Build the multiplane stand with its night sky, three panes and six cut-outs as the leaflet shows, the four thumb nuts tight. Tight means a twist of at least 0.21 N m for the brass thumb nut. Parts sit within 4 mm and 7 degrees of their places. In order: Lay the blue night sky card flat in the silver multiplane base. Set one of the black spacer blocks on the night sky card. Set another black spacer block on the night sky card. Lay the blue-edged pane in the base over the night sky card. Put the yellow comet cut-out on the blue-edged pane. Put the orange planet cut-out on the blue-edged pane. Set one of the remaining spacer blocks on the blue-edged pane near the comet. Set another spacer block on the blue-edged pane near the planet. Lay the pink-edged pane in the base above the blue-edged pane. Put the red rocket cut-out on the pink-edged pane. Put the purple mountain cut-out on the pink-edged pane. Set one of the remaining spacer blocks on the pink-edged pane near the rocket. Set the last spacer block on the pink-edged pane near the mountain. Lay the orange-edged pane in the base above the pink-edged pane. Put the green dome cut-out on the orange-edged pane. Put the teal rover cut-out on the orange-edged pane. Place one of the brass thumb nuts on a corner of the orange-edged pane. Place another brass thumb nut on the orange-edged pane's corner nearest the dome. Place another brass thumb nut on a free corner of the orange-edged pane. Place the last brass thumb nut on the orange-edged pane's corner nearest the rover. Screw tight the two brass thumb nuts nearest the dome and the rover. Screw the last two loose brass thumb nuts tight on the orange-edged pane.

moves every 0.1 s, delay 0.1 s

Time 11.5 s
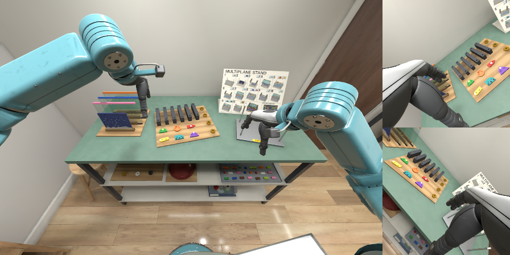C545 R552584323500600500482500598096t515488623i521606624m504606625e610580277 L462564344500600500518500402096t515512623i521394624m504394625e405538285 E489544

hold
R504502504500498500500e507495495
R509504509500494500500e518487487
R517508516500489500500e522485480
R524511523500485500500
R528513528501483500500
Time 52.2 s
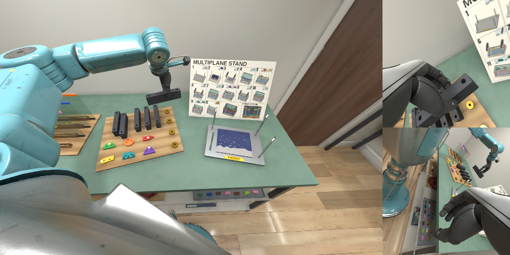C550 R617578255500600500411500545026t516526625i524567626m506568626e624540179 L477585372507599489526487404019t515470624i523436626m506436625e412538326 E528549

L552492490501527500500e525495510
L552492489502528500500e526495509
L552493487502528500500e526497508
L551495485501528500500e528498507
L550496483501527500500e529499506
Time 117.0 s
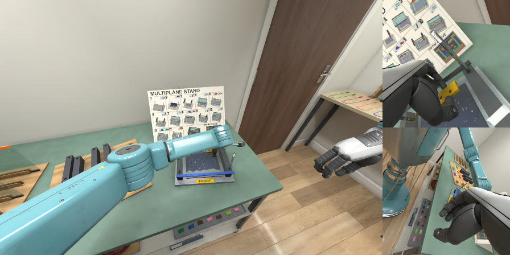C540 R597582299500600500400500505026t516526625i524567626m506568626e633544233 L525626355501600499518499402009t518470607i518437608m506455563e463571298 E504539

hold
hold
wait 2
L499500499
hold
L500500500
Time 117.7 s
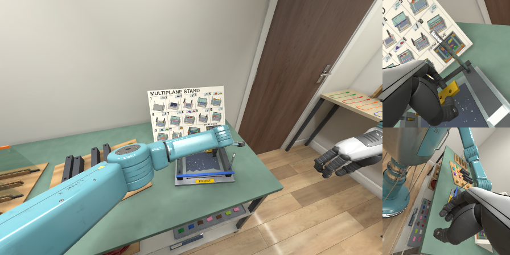C540 R597582299500600500400500505026t516526625i524567626m506568626e633544233 L525626355501600499518499402009t518470607i518437608m506455563e463571298 E504539

hold
Lt500498499i501503498
Lt501500500i500501500
Lt500501500i500499500
Lt500502500i500498500
Lt499503500i500498500
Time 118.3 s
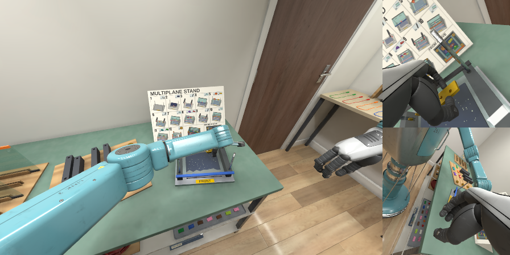C540 R597582299500600500400500505026t516526625i524567626m506568626e633544233 L525626355501600499518499402010t518471607i518436608m506455563e463571298 E504539

Lt499503500i499497500
Lt499508500i499492499m500501504
Lt497511500i498488499m500500506
Lt498508500m500500506
Lt500504500i499495500m500500506
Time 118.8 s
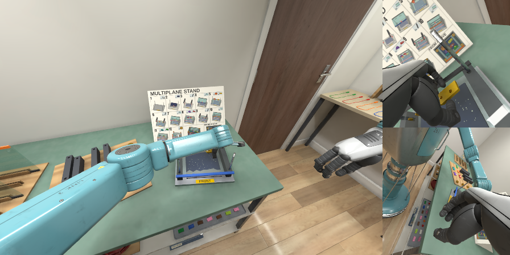C540 R597582299500600500400500505026t516526625i524567626m506568626e633544233 L525626355501600499518499402026t516482607i516425607m506456568e463571298 E504539

Lm500501505
hold
Lm500500502
hold
L500493500
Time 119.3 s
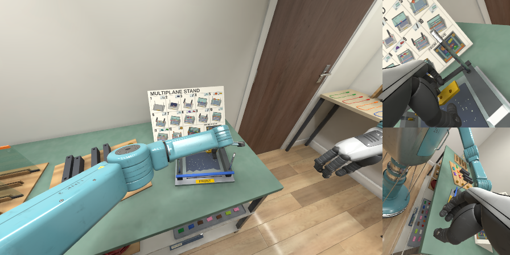C540 R597582299500600500400500505026t516526625i524567626m506568626e633544233 L525626355501600499518499402029t516484607i516422607m506457574e463571298 E504539

L500479500e495483509
L496467499500498500500e489472513
L488461497500496500500e484472514
L477461494500493500500e475473513
L463468490499490500500e466479512
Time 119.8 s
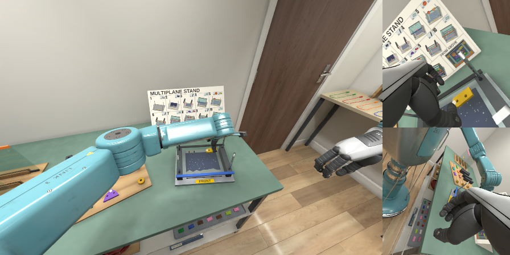C540 R597582299500600500400500505026t516526625i524567626m506568626e633543233 L521611354502600500522500402029t516484607i516422607m506456574e459561303 E504539

L455474487499487500500e461487508
L452476486499486500500e462492505
L452478486499486501500e463488503
L452481486499485501500e463478502
L452485486499485500500e462471500
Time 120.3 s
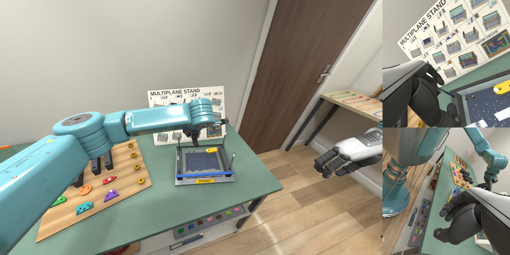C540 R597582299500600500400500505026t516526625i524567626m506568626e633544233 L497598348502600500544499410029t516484607i516422607m506456574e438554307 E504539

L452491486499486500500e463469497
L451497487499486501500e465470494
L451502487500485501500e466471491
L451507487500485500500e466481489
L451512487499485500500e468489488
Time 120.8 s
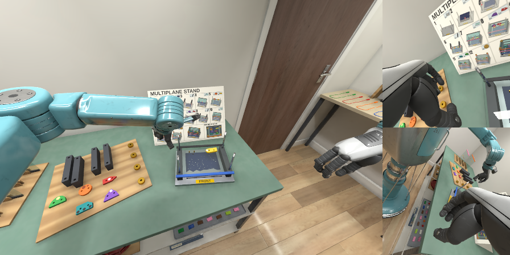C540 R597582299500600500400500505026t516526625i524567626m506568626e633544233 L471595341502600501566500425029t516484607i516422607m506456574e419538305 E504539

L451517487499486500500e467496486
L452519487500486500500e468503485
L452521486500486500500e469509484
L452522486500485501500e468512482
L452521486500485501500e470512480
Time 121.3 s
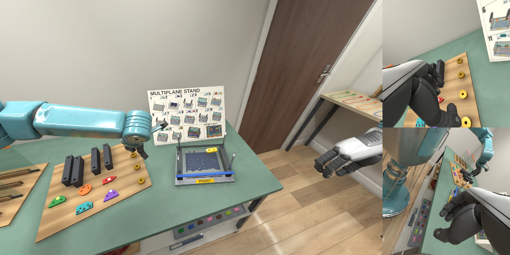C540 R597582299500600500400500505026t516526625i524567626m506568626e633543233 L445604333502600501584499446029t516484607i516422607m506456574e400537297 E504539

L452520485500485501500e471510478
L452521483500485500500e472510476
L453520483499485500500e475509476
L453520483499485501500e476508475
L453519483500485501500
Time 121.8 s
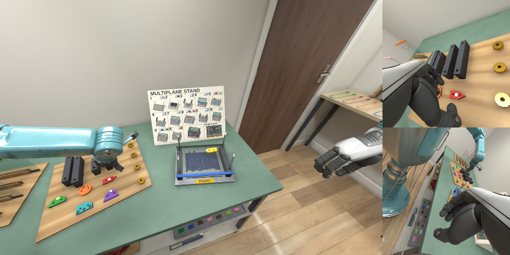C540 R597582299500600500400500505026t516526625i524567626m506568626e633544233 L419616325501600501596499471029t516484607i516422607m506456574e385543285 E504539

L453519482499485501500
L454518482499485501500
L458517483499486501500
L466514486500488500500
L478509491500493500500
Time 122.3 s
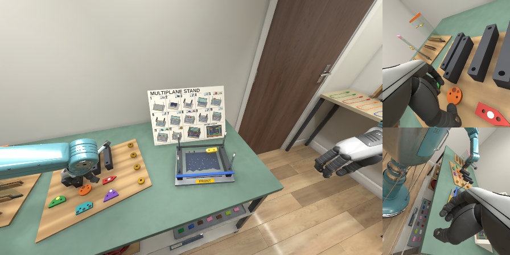C540 R597581299500600500400500505026t516526625i524567626m506568626e633543233 L394625316500600500600500498029t516484607i516422607m506456574e374546271 E504539

L490503496500497501500
hold
hold
hold
L501507500t499502502i499498502
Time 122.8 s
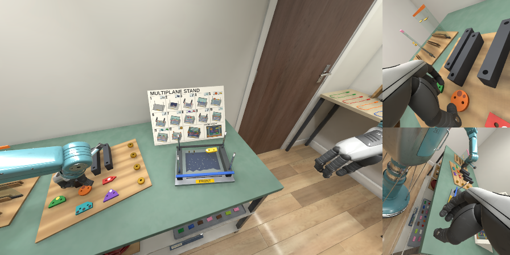C540 R597582299500600500400500505026t516526625i524567626m506568626e633543233 L390627314500600500600500503029t516484607i516422607m506456574e372547267 E504539

L501515500
L500520500i500499501
L500522500500499500500
L500519500
L500514500
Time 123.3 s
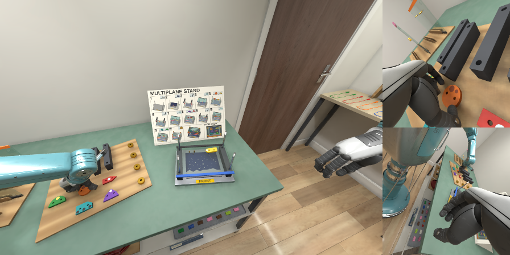C540 R597582299500600500400500505026t516526625i524567626m506568626e633543233 L390636314499600500600501504032t515486609i516421609m506456574e374550270 E504539

L500507500
Lt501500500
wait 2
Lt501496498i500505499
L500502500
Lt501496499
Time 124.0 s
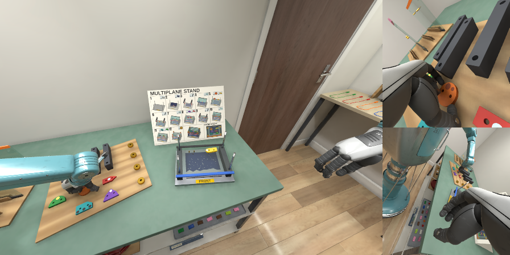C540 R597582299500600500400500505026t516526625i524567626m506568626e633543233 L390638314500600500600500504030t515484608i516422609m506456574e374551271 E504539

Lt500499500i500501500
Lt500498499i500503499m500500499
Lt500495499i501505499m500500497
Lt501494499i501506498
Lm500500497
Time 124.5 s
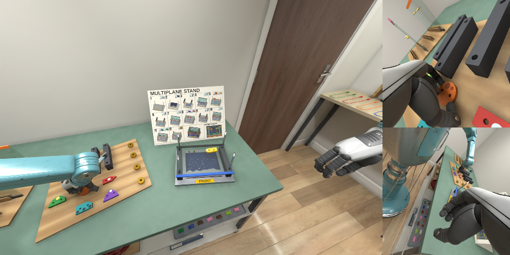C540 R597582299500600500400500505026t516526625i524567626m506568626e633544233 L390639314499600500600501504026t516481606i516425607m506456572e375551271 E504539

Li501506499m500500497
L500501500m500500497
Lm500500497
Lt500494499m500500497
L500502500
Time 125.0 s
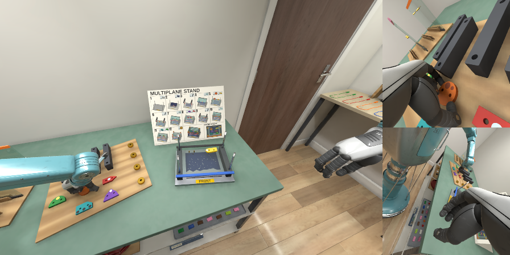C540 R597582299500600500400500505026t516526625i524567626m506568626e633544233 L390639314499600500600501504025t516481607i517425607m506456568e375551271 E504539

Lm500500497
hold
hold
L500495500m500499498
L500487500
L502479501
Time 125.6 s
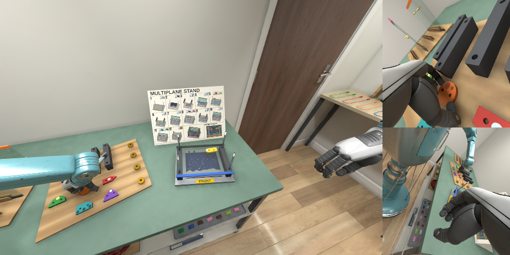C540 R597582299500600500400500505026t516526625i524567626m506568626e633543233 L391638314500600500600500504025t516481607i517425608m507456564e374551271 E504539

L505475503500501500500e498489498
L514476508499503500500
L524478513499504500500
L535480518499505500500
L542481522499506500500
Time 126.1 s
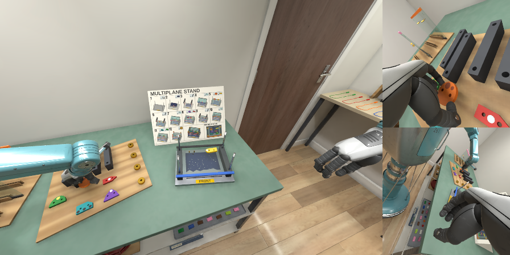C540 R597582299500600500400500505026t516526625i524567626m506568626e634544233 L397626318500600500600500500026t516481607i517425608m507455563e375547273 E504539

L545483522499506500500
L547485521500506500500e529495533
L548488518500506500500e532495532
L549492515500506500500e535498530
L551496513500505499500e536500527
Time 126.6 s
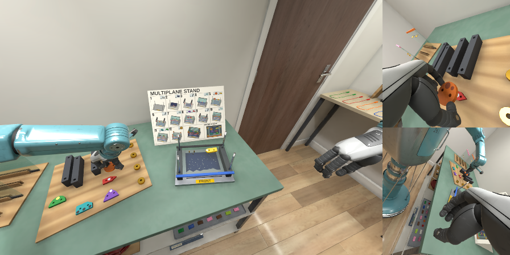C540 R597582299500600500400500505026t516526625i524567626m506568626e633543233 L421617328499600499599501489026t516481607i517425608m507455563e390545290 E504539

L552498510500505499500
L553500508501505499500
L554502507501504499500e543504520
L554503507501504499500e548496519
L553502508501505499500e548496515
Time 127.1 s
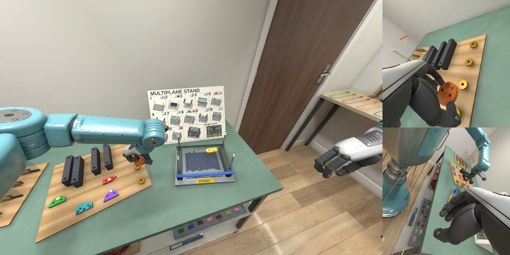C540 R597582299500600500400500505026t516526625i524567626m506568626e633544233 L450617333500600499598500480026t516481607i517425608m507455563e411547302 E504539

L552503511501505499500e547502511
L551504513500505499500e547506507
L549505517500506499500e548507504
L548505522501506499500e550506500
L547506526501507500500e552509496
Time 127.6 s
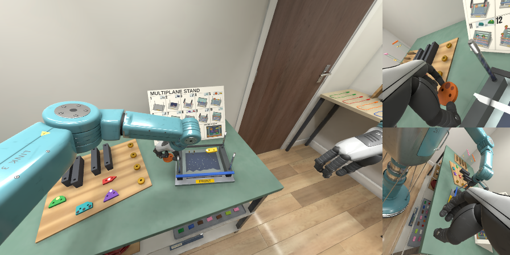C540 R597582299500600500400500505026t516526625i524567626m506568626e633543233 L478618339501600500596499471026t516481607i517425608m507455563e438548308 E504539

L545506527501507500500e552517491
L538505524501506500500e546521487
L528504519500505500500e539518486
L514503511
L504501508
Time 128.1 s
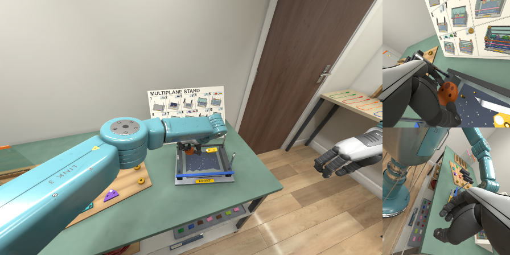C540 R597582299500600500400500505026t516526625i524567626m506568626e634544233 L500621351501600499592499462026t516481607i516425608m507455563e464556302 E504539

hold
hold
L497503501502501500500
L497505502
L497505502501501499500e494508500
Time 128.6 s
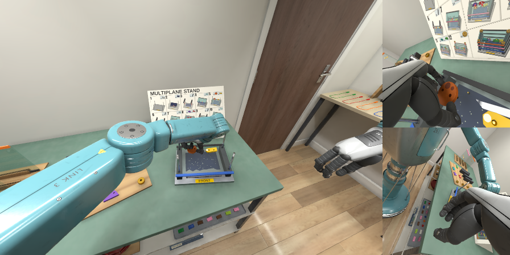C540 R597582299500600500400500505026t516526625i524567626m506568626e633544233 L501622353501600501591500460026t516481607i517425608m507455563e466557301 E504539

L497503502501500499500e495508500
L497502500
L497502499
L498502499
L499502500
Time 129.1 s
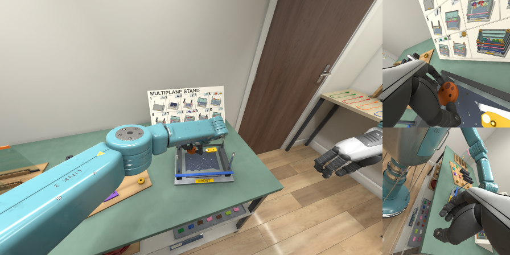C540 R597582299500600500400500505026t516526625i524567626m506568626e633544233 L500623353501600502591500459026t516481607i517426608m507455563e464559301 E504539

hold
L500501501
L499501501
L499502501
L499503500
